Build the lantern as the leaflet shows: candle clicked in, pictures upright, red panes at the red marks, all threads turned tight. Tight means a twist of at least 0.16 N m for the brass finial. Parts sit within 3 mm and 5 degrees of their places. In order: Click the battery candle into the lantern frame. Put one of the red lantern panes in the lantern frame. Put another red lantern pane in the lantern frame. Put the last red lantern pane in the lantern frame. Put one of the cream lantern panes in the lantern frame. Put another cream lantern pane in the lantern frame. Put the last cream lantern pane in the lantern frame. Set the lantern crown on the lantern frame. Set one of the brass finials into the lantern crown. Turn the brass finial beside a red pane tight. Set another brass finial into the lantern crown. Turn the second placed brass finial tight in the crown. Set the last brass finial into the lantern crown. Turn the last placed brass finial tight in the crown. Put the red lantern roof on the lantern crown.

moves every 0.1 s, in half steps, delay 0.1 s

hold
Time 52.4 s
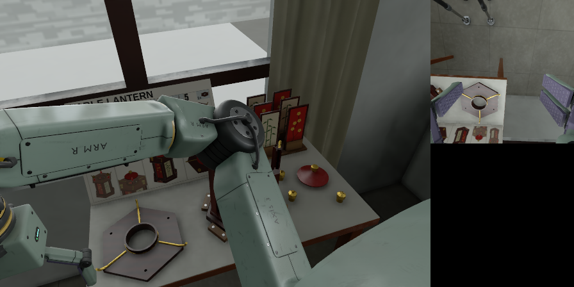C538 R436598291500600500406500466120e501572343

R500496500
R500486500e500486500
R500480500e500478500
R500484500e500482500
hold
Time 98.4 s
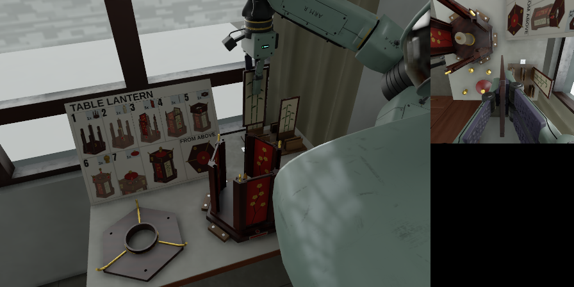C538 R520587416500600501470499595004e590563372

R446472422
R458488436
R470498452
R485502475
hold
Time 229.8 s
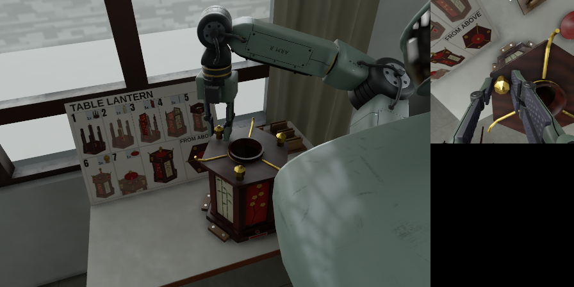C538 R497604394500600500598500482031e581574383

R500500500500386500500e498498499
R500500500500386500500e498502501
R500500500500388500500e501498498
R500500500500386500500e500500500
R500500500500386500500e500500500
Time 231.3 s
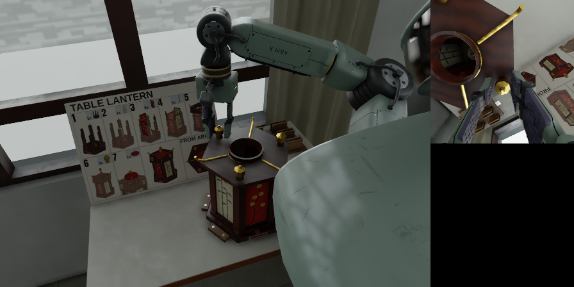C538 R497604394500600500402500519031e581574383

R500500500500388500500e500498500
R500500500500386500500e499502502
R500500500500402500469e502490494
R500500500500478500500
R500498500500562500500e512452472
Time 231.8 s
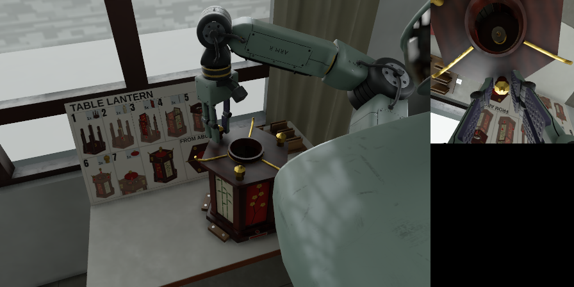C538 R497604394500600500426500433028e581574383

R500500500500606500500e510452472
R500500500500612500500e505476485
R500500500500612500500e501496496
R500500500500612500500e501494496
R500500500500612500500e501498498
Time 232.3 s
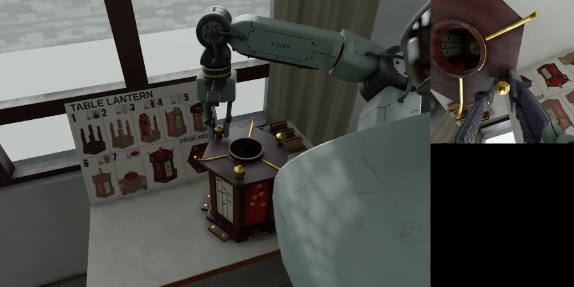C538 R497604394500600500403500522022e583566378

R500500500500612500500e497504503
R502498501500614500500e498498499
R502498501500614500500e500498500
R502498501500616500500e499506504
R502498501500614500500e501498498
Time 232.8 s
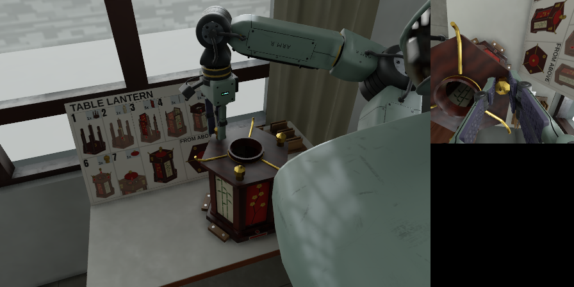C538 R497604394500600500469500595022e583566378

R502498501500614500500e501498498
R502498499500616500500e501494496
R502498499500614500500e501496498
R502498499500616500500e499504502
R502498499500616500500e500500500
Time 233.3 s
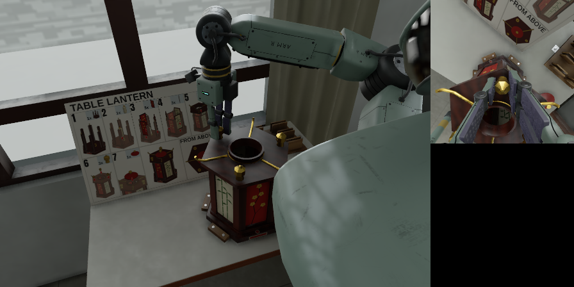C538 R497604394500600500567500575022e583565378

R502498499500614500500e501498498
R501498498500612500500e499504504
R501498498498612499500e500500500
R501498498499612502500e501496498
R501498498500616500500e501506502
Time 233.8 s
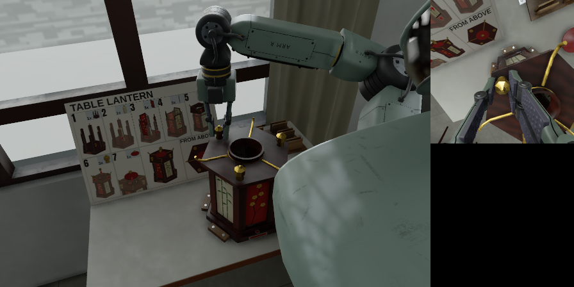C538 R497605394500600500598500480022e583566378

R501498498500612500500e500500500
R501498498499612502500e501496496
R501498498499614502500
R501498498500606500500e505464476
R501498498500566500500
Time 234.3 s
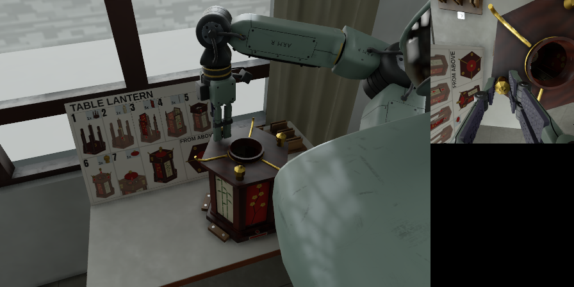C538 R497605394500600500532500405022e583564377

R501498498500526500500
hold
hold
R499498498500456500510
R499498498500410500509
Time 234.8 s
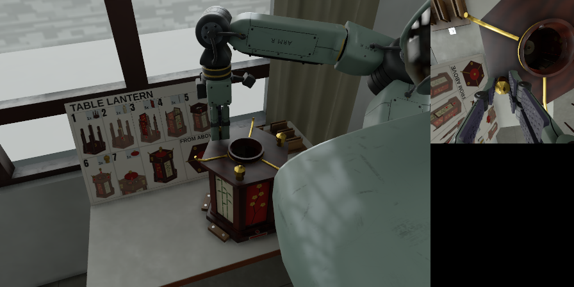C538 R497605394500600500515500401022e584560374

R501498498500390500500
R501498498500390500500e490554533
R501498498500390500500
R501498498500388500500e492534519
R500500500500390500500e495516509
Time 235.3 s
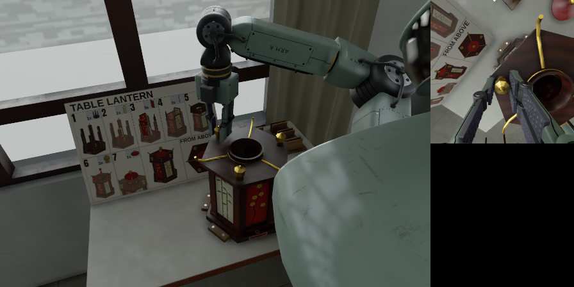C538 R497604394500600500591500458027e582572382

R500500500500392500500e498500501
R500500500500392500500e496508505
R500500500500390500500e499502502
R500502500500390500500e498502501
R502500501501390498500e501498498
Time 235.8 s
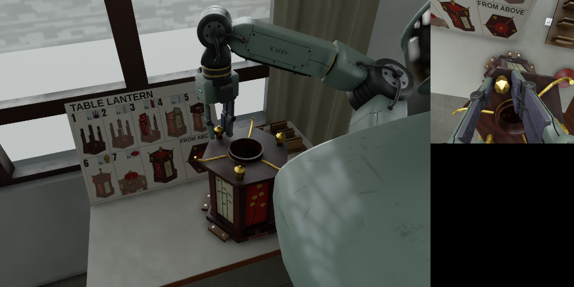C538 R497604394500600500584500554031e581575383

R500500500500392500500e501496498
R500500500500392500500e500500500
R500500500500390500500e501496498
R500500500500390500500e500500500
R500498500500392500500e500498500
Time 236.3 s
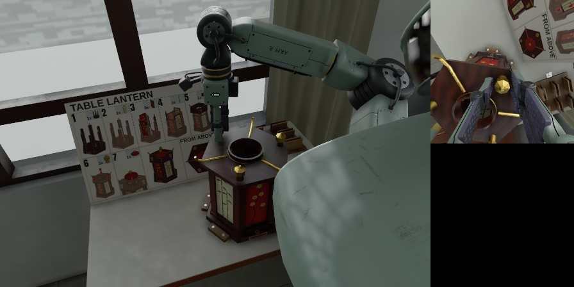C538 R497604394500600500499500600031e581574383

R500500500500392500500e501496498
R500500500500392500500e498502501
R500500500500390500500e499504502
R500500500500392500500e497506503
R500500500500394500500e501498498
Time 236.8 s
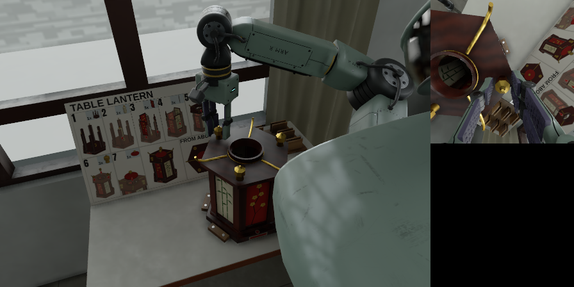C538 R497604394500600500415500553031e581574383

R500500500500390500500e500500500
R500500500500392500500e500498500
R500500500500390500500e501496498
R500500500500392500500e500502500
R500500500500390500500e499504502
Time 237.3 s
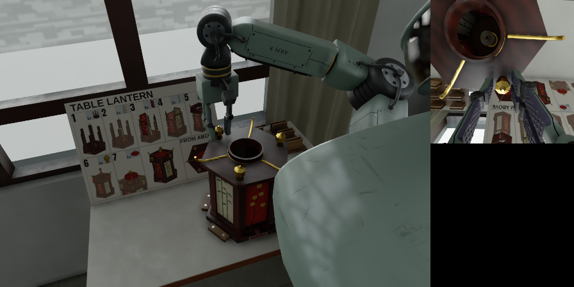C538 R497604394500600500409500458031e581574383

R500500500500404500469e499502502
R500500500502482501500
R500500500502562501500
R500500500500606500500e511450470
R502500501500614500500
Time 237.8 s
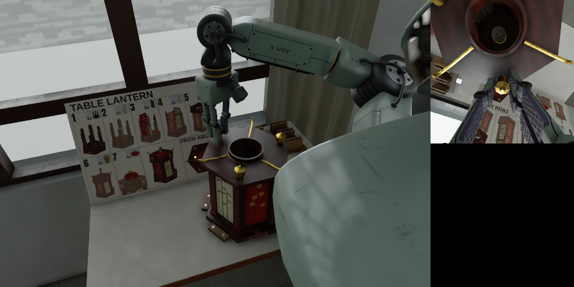C538 R497604394500600500418500443023e582572382

R502500501500614500500e505476485
R502500501500612500500e499504504
R501500502500612500500e498502501
R501500502500614500500e499496498
R501500502500616500500e500498500
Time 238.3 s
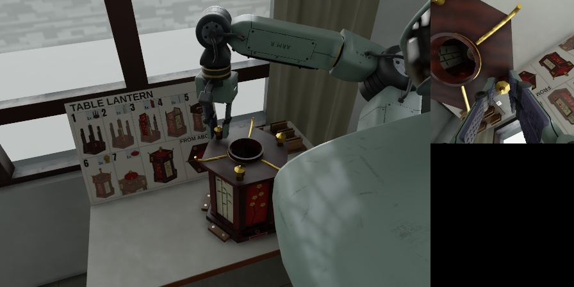C538 R497604394500600500409500542022e583566378

R502498501500614500500e500500500
R502498501500612500500e500502500
R502498501500612500500e500502500
R502498501500612500500e502500501
R502498501500614500500e501502502
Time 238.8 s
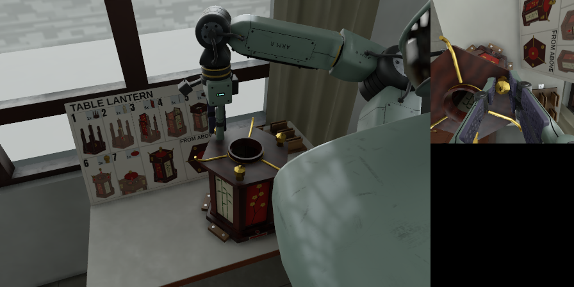C538 R497604394500600500491500600022e583566378

R502498501500616500500e502502501
R502498501500612500500e502494494
R502498501500614500500e501498498
R502498501500612500500e503506503
R502498499500612500500e502498499
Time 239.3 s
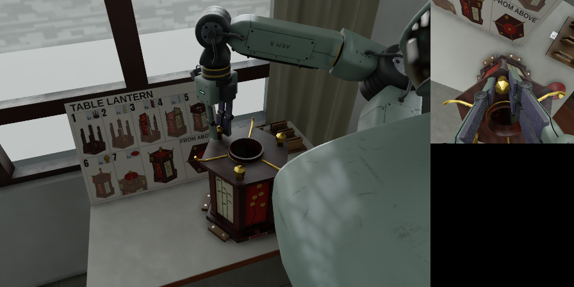C538 R497605394500600500582500557022e583565378

R502498499500614500500e502500499
R502498499500614500500e501506502
R502498499500612500500e502498499
R502498499500612500500e502500499
R502498499500614500500e501506502
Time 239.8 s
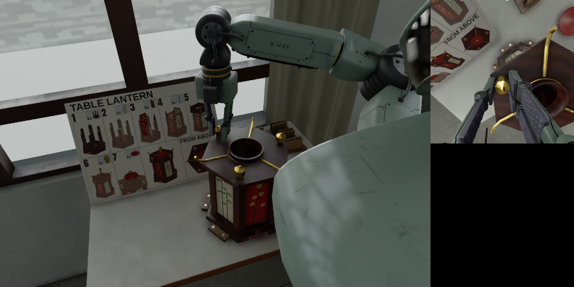C538 R497605394500600500591500459022e583565378

R501498498500614500500e501498498
R501498498500606500500
R501498498500584500500
R502498499500556500500
R501498498500532500500e502490492
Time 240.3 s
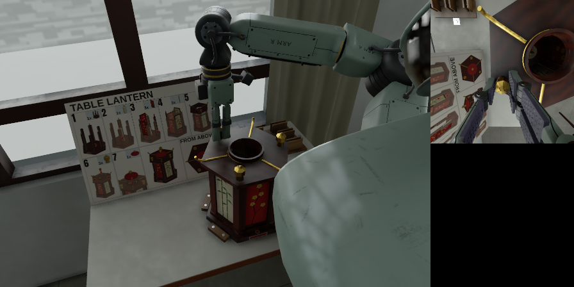C538 R497605394500600500525500403022e583562375

R501498498500520500500
hold
R501498498500504500500
hold
hold
R501498498500500500510
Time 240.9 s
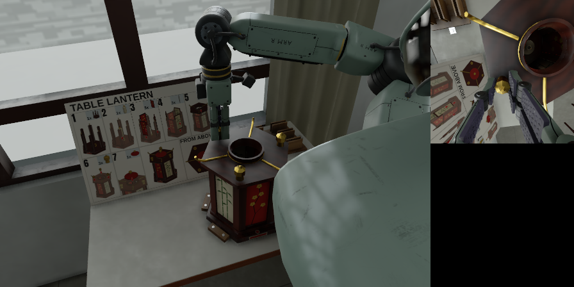C538 R497605394500600500513500401022e583560374

hold
hold
hold
hold
hold
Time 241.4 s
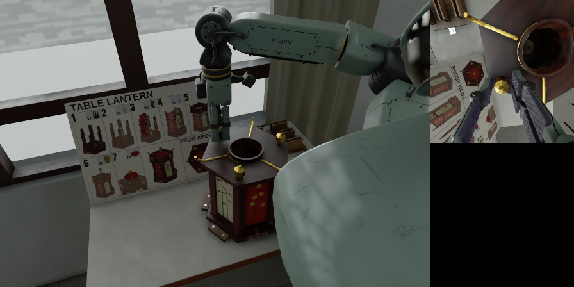C538 R497604394500600500513500401032e583560374

R500468500
R502436501
R506412502e487474488
R516406503e490484493
R543424509e512494489
